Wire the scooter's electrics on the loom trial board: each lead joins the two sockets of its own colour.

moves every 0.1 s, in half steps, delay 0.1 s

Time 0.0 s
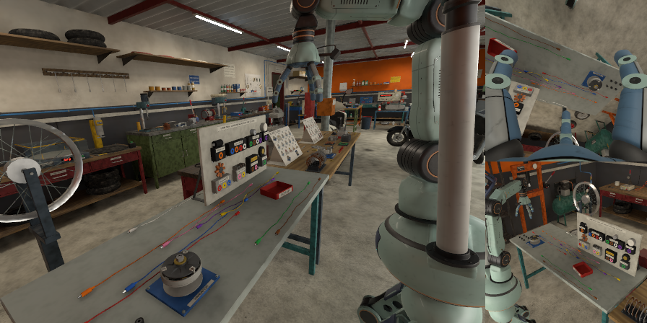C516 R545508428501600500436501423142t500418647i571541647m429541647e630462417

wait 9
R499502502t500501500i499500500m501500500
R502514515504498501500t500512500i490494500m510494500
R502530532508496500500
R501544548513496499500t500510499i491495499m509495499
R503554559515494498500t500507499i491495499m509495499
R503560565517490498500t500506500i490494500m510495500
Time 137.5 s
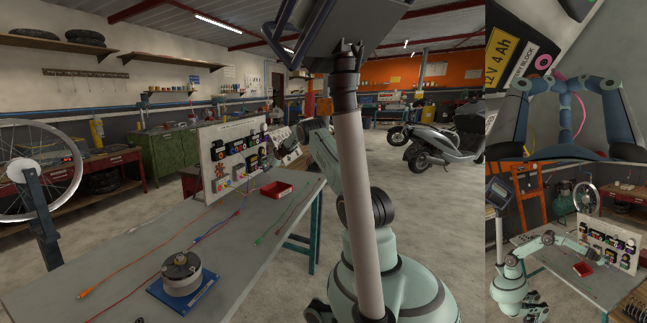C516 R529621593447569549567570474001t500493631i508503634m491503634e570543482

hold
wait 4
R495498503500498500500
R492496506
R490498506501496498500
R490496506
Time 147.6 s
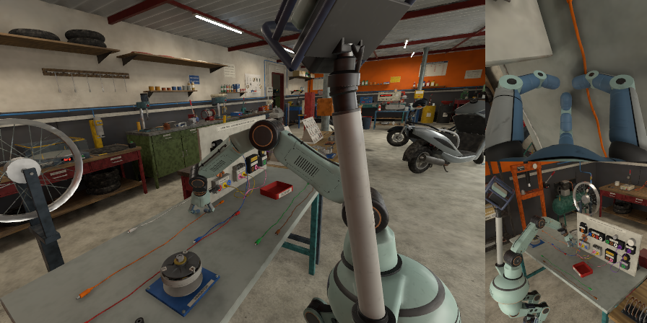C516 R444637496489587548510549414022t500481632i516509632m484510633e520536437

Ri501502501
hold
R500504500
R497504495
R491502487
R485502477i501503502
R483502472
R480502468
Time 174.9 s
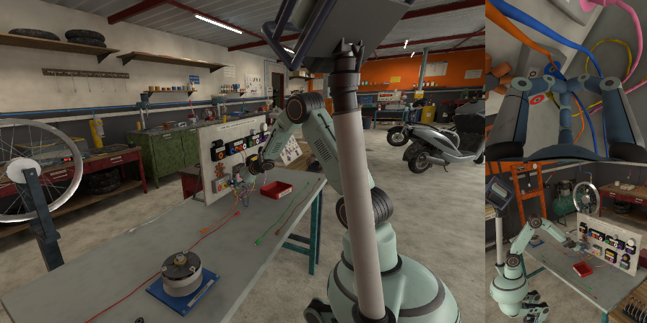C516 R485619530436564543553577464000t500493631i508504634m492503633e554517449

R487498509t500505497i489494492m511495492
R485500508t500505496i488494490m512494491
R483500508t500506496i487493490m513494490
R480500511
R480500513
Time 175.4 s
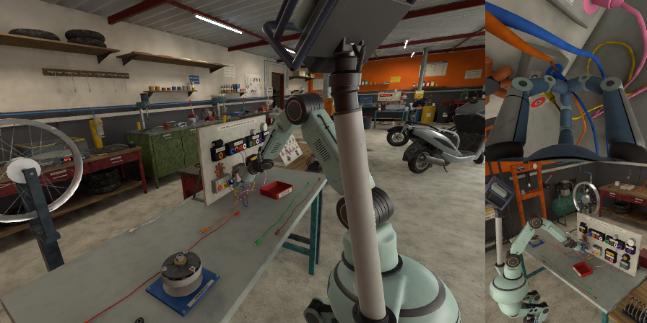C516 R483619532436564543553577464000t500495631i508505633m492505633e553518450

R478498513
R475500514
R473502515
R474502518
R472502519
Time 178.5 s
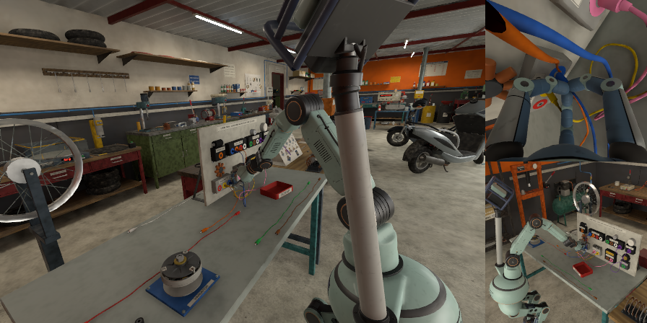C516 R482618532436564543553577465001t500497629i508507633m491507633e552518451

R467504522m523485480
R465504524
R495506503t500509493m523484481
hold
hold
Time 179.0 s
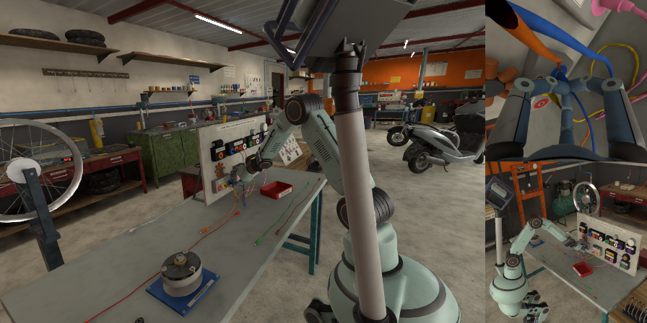C516 R482618532436564543553577465000t500497630i508506634m491506634e553518450

R490502508500500500500
hold
hold
R499504502499500502500
R507504498
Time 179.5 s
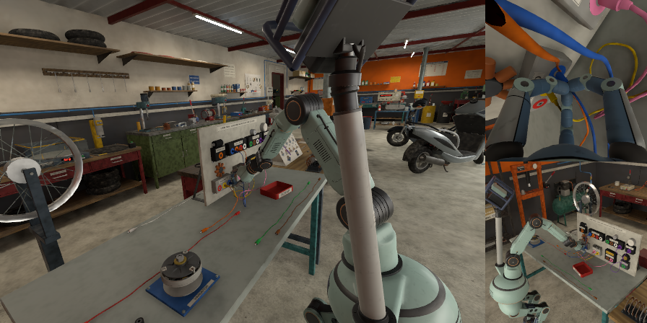C516 R483619532436564543553577465000t500496631i508505634m491505634e553518450

R507504498
Rt500511491i478487480m521488480
Rt500509493i482490484m518490484
R500500500
hold
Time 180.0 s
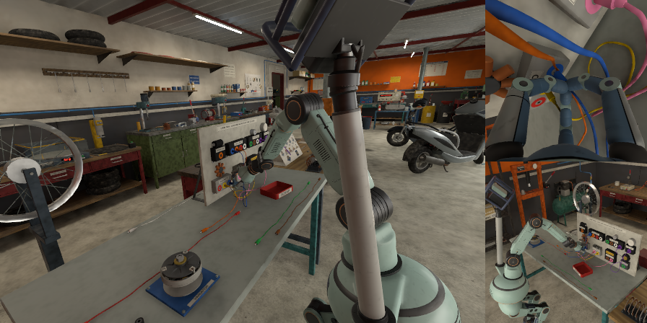C516 R483619531436564543553577465000t500495631i508504635m491504635e553517450

hold
hold
hold
R502500501
hold
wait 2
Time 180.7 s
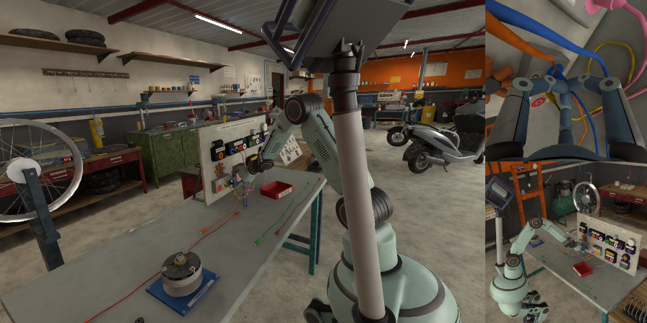C516 R484619531436564543553577465000t500494631i508504635m491504635e553517450

R502502499t500511491i479489481m520489481
R505502497t500514489i476487477m523488477
R507500496t500515487i475486473m525487474
R510500494t500517485i472485470m527486471
R510500494t500519482i471484465m529485466
R510500494t500520481i470484464m530485465
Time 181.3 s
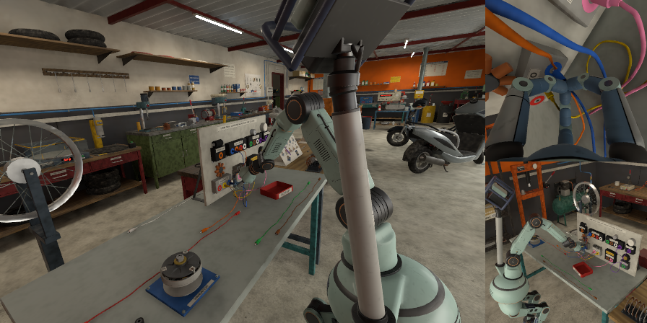C516 R485619530436564543553577465000t500494632i508503635m492503634e554517449

R508500494t500519484i471485468m528486469
R507500496t500516487i474486474m525487475
R507500496t500515487i475487475m524488476
R507500496t500515487
R508500494
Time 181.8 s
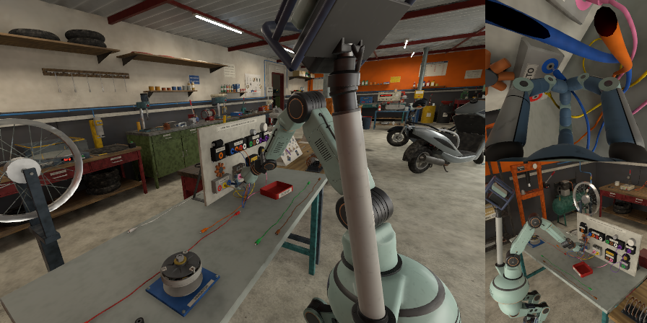C516 R487619529436564543553577465000t500495632i508503635m492503634e555516448

R510500494
R510500494
R510500494
hold
hold
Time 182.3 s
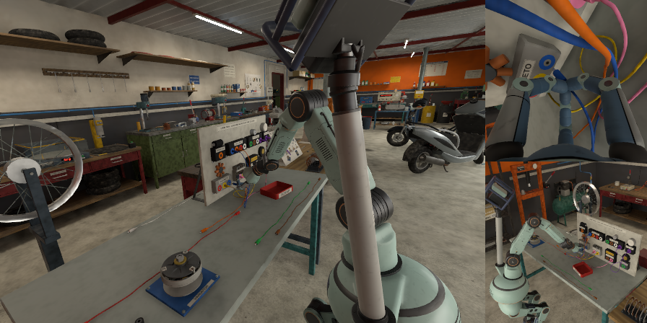C516 R490619528436563543553577465000t500495632i508503635m492503634e556515448

hold
R498500501
R493498502
R491498504501502498500
R490498506
R490498506499500498500
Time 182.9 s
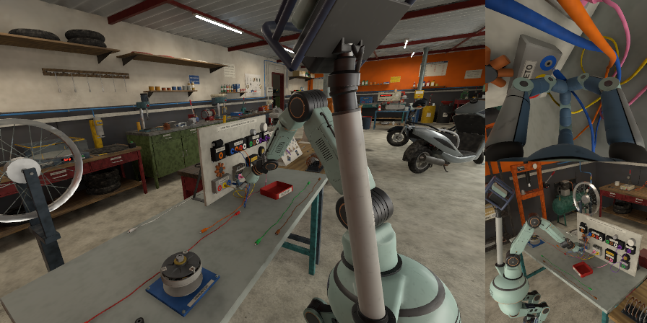C516 R488619529437564543553577464000t500495632i508503635m492503634e555515448

R490500506
R490500506
R490498506
R490500506
R490500506
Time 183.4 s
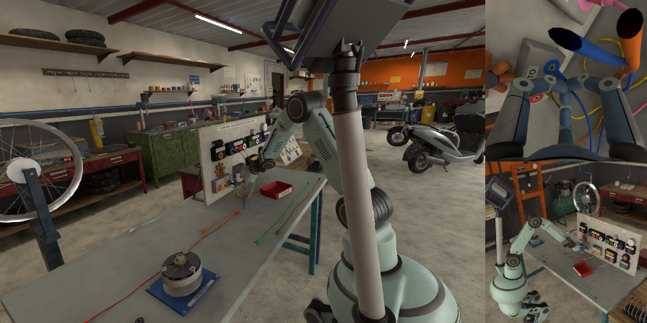C516 R485618530437565543554576464000t500495632i508503635m492503634e554516449

R490500506
R488500507t500517485i473485471m526486472
R485500508t500519483i471484467m528485468
R485500510t500520481i469483463m530484464
R483500510
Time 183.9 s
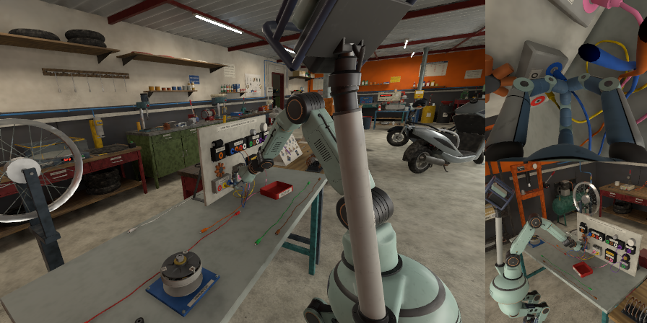C516 R484618531437565543554576464000t500495632i508504635m492504634e553517449

R481502509
R480500511
R477500515
R473502515
R471502517
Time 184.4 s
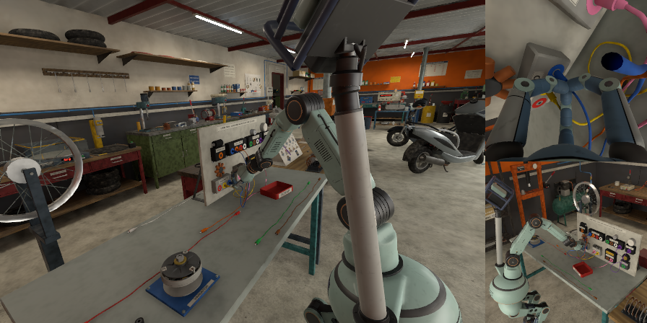C516 R483618532438565543554576463000t500497631i508506634m491506634e553518450

R468502520
R495504503500500500500i469480464
Rt500517483
R495504503
hold
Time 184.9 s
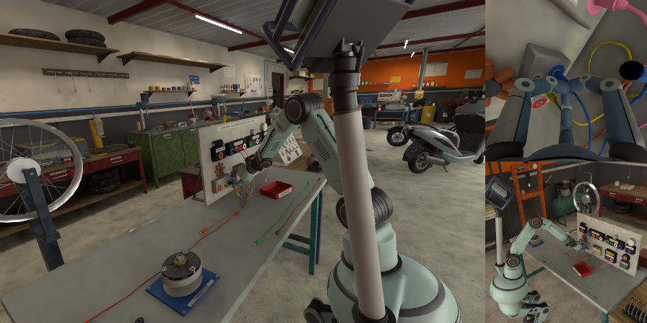C516 R483618532438566543555575463000t500497631i508506634m492506634e553517449

hold
hold
R501502498501500502500
R508502494
R508502494
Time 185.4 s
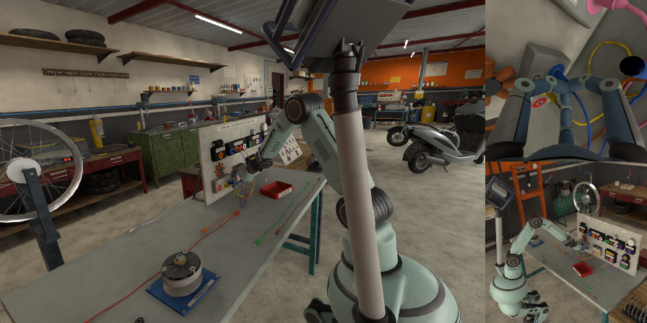C516 R483618531437565543554576464000t500496632i507504635m492504635e553517449

Rt500520480i469482462
Rm531483463
Rt500520480i471484466m528485468
Rt500517484i474485472m525487474
Rt500515487i477487477m522489479
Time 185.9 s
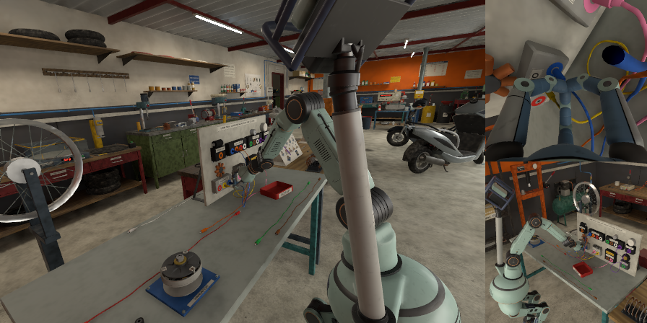C516 R484618531437565543554576464000t500495633i506503634m493502634e554517449

Rt500513489i479489481m520490482
Rt500511491i481490484m518491485
R500500500t500505493i487493488m512495489
Rt500495498i500501495m500502496
Rt500487501i509506498m492507499
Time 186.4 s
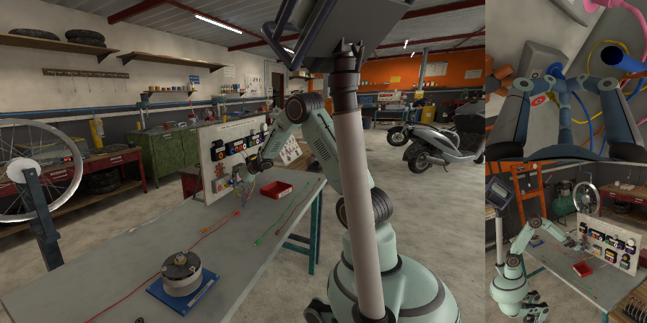C516 R484619531437565543554576464001t500492631i507503632m492503632e553517449

R505498495t500488501i510508499m491508499
R518494488i509506501m490507501
R530492481m495503501
R545484465498496499500i501501500m499501500
R553480448499492498500
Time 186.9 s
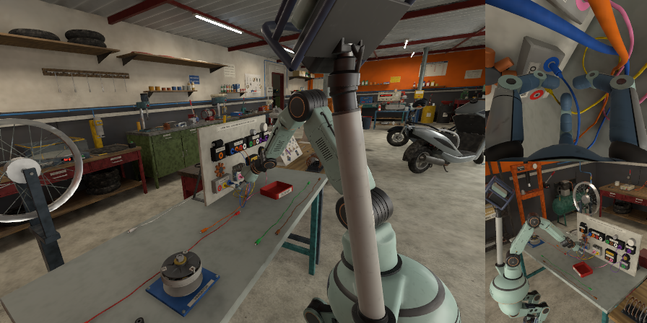C516 R490616526437565542554576464023t500481633i517510633m483510633e557513445

R544480429501482498500
R525484416501470498500
R502490418499464498500
R485494425497460497500
R472498434497460497500
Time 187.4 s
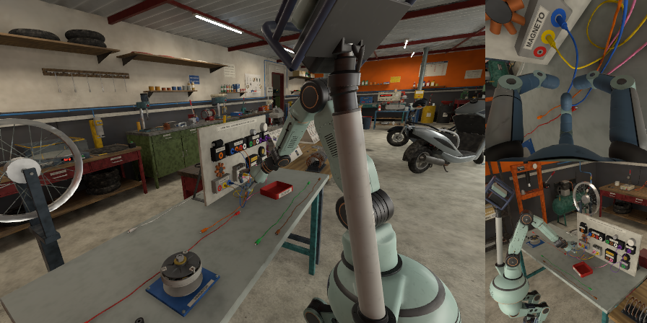C516 R494612503428566522564575482023t500481633i516510632m483510632e563506436

R466498441497460497500
R463498446497462497500
R462500448499462498500
R459502452499462498500
R459504454499462496500
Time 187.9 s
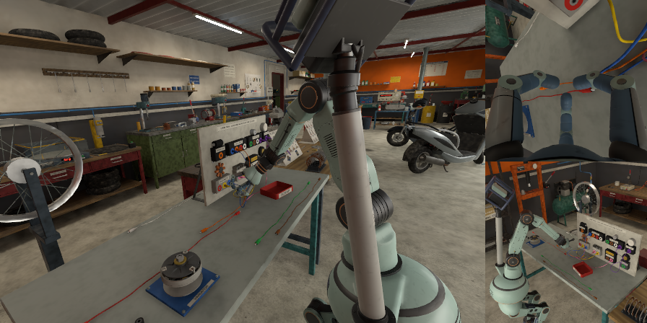C516 R485612489427568497568573502023t500481633i516510632m483510632e561508437

R459502454499462496500
R461502454500462494500
R460504456502464494500
R458506455502464494500
R460508456502462494500
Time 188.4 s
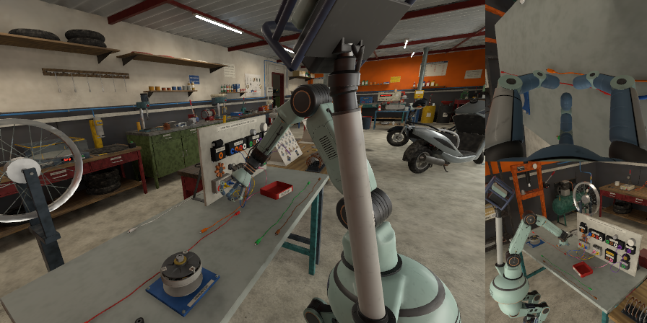C516 R474614475438573471567568529023t500481633i516510632m483510632e554511440

R460508456504462493500
R460512456504464493500
R460516456504466493500
R458526455506466493500
R462536458508468494500
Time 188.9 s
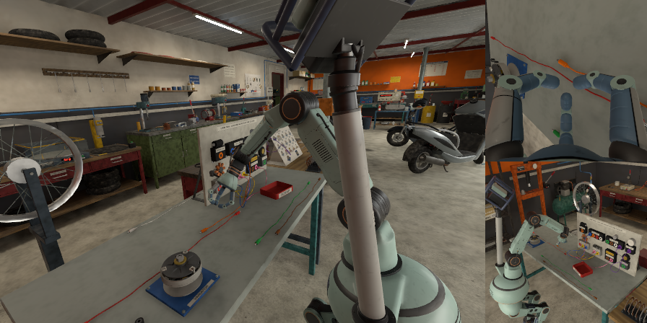C516 R463619462456579457557562554023t500481633i516510632m483510632e545517442

R473542470505480497500
R486544484502492499500
R496528493500498500500
hold
R500500500
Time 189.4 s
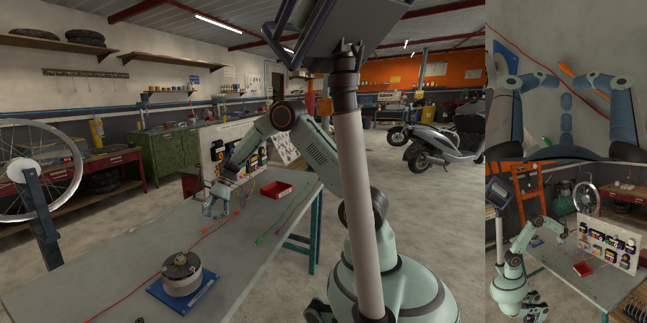C516 R461626458460580455554560559023t500481633i516510632m483510632e539522443

hold
R498502499
R492514492
R486526484
R481532480
R482532481
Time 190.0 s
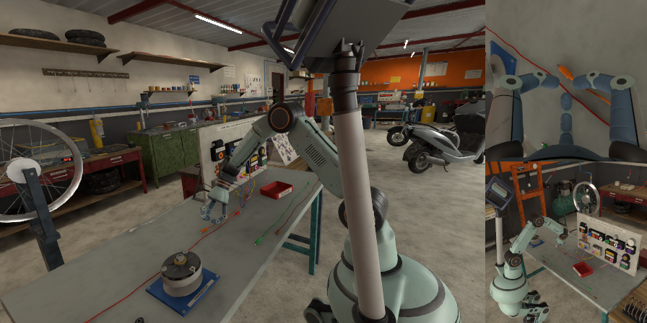C516 R458631456460580455554560559023t500481633i516510632m483510632e536524444

R489528489
R497524497
R500516500
R500512500
R500508500m500500501
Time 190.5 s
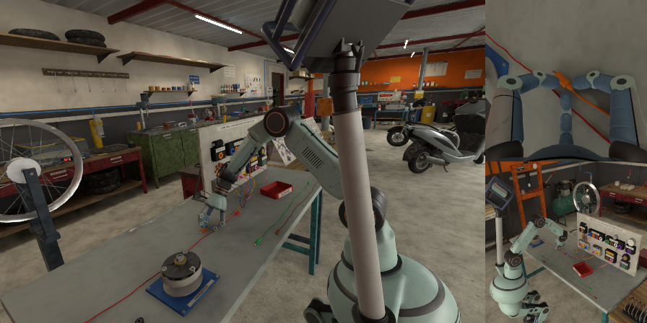C516 R456637454460580455554560559022t500481633i516510632m484509632e533527445

hold
hold
hold
Rt500505499i496498500m504499501
R499506498t500505500
R499506498501500502500t500505500i496498500m504499500
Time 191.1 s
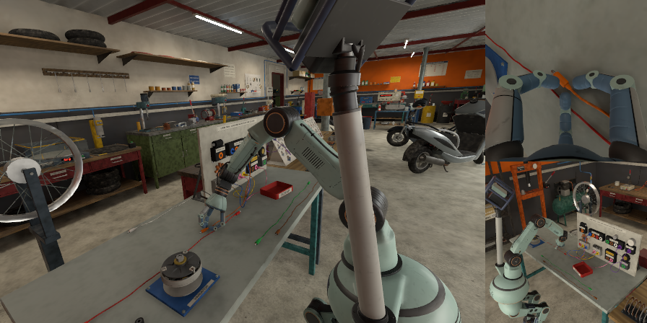C516 R457637454460580455554560559016t500484632i514508632m485507633e533527445

Rt500504500i496498500m505499500
R496506499t500504500i496498500m505499500
R496508499t500504500i496498500m505499500
Rt500499500i496498500m505499500
Rt500499500i496498500m501502500
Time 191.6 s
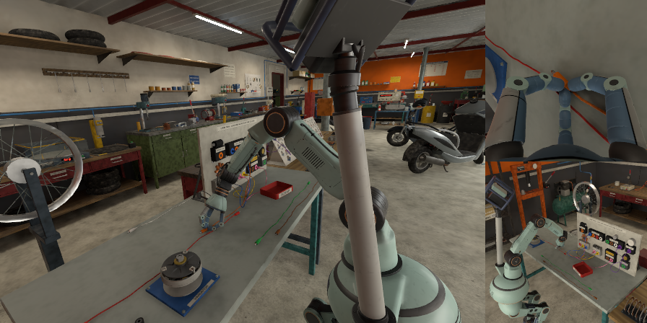C516 R457637454459580456554560559006t500488632i509505633m490504633e533527445

Rt500502499i498499498m503500498
R498506499t500504498i496498496m506499496
R498502499m506499497
R498496499t500504498i495497496
R498488499t500503499i494497496m507498496
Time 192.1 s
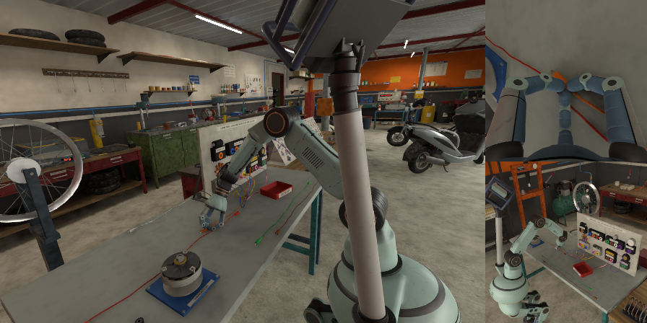C516 R457637454459580456554560559005t500490631i509505633m490503632e533527444

R500480500t500503499i493497495m508498495
R500468500t500503499i493497495m508497495
R500462500t500503499i492497495m509497495
R501476498t500503499i491496494m510497494
Rt500504498i490496493m510496493
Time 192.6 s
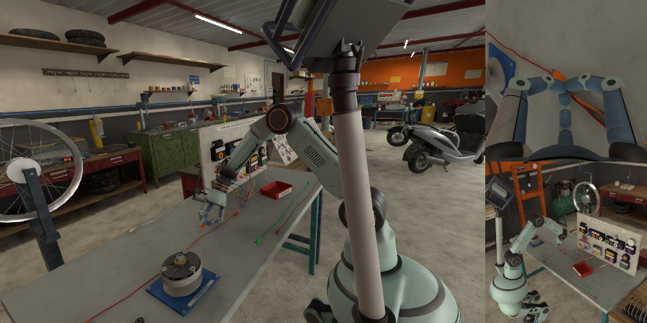C516 R456630454459580456553560559002t500493630i509504632m491503633e536523442

R500500500
Rm511496493
R499496502t500504498i489495492m511496492
R503476505500502500500
R506454508500506500500
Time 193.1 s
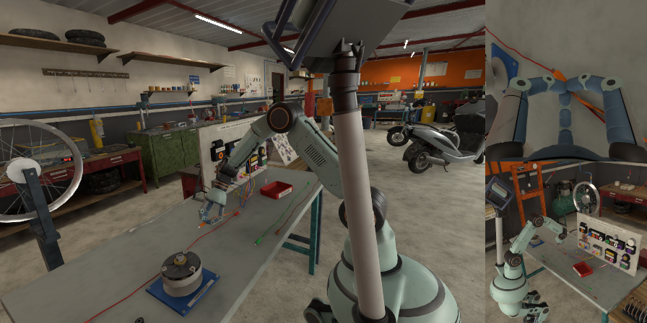C516 R456629454459580456554560559001t500493630i509503633m491503633e537522442

R517442521501518498500m512495492
R527438536501528496500t500505497i488495491m512495491
R533440546501534498500
R533446546502534499500
R533452546502536499500
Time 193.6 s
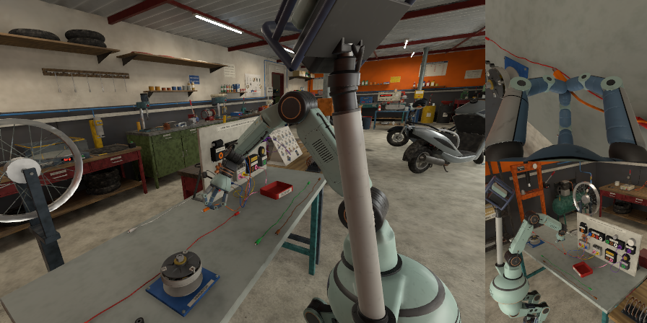C516 R462613463451581467566559546001t500493630i509503633m491503633e549512436

R534454549502536501500
R534456549501536502500
R533458546501536502500
R533462546501536502500
R532462548501536502500
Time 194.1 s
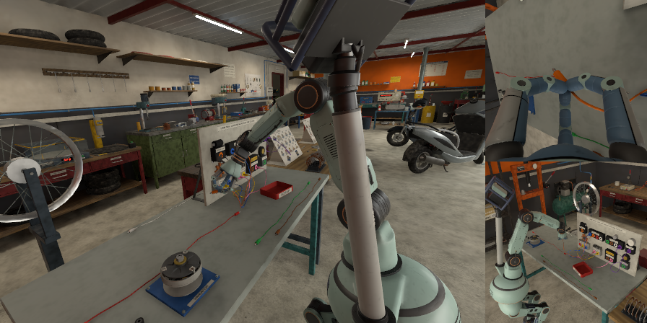C516 R471601477442580486577559522001t500493630i509503633m491503633e560505430

R532462548501534502500
R532460548501534504500
R532462550500536506500
R530464550502536507500
R528462551502536507500
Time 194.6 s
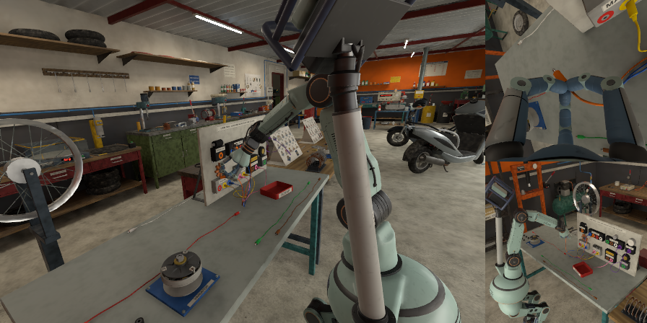C516 R480590491438578507578563496001t500493630i509503633m491503633e567502424

R527460553502536509500
R525462554501534511500
R519464559501534511500
R508468562499532510500
R495472563500528508500
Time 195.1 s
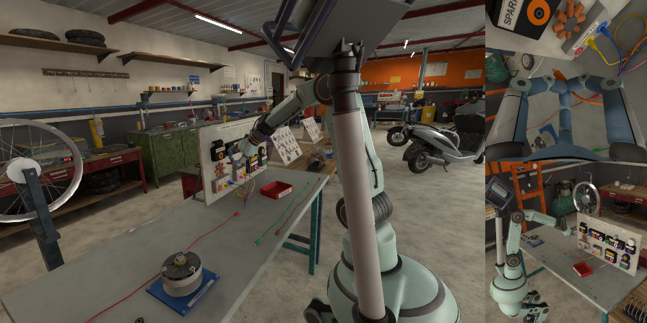C516 R486579509437571530565570470001t500493630i509503633m491503633e569501422

R478486552500520506500
R466498534
R476502518502502501500
hold
hold
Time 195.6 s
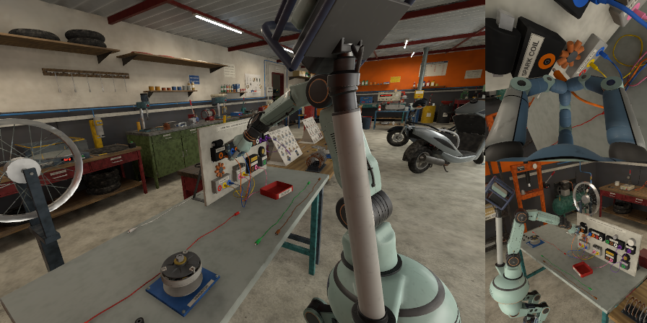C516 R481578518438570536560572465001t500493630i509503633m491503633e565503427

R501500498
hold
R498500499
R495500503
R492500506500498500500
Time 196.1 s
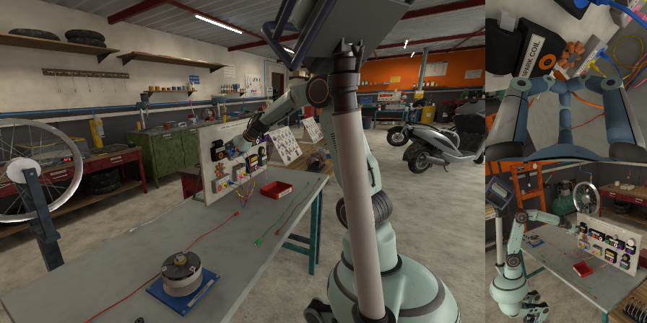C516 R480577518438570536560572465001t500493630i509503633m491503633e565503427

R492500506
R492500506501498502500
R490498506
R490498508500500500500
R490500506
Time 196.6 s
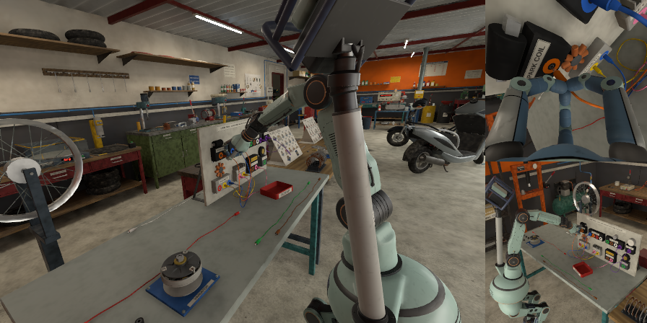C516 R478577520437569536560572466001t500493630i509503633m491503633e564504429

R490500506
R490500506
R490500508
R487500509i488494491
R485502510
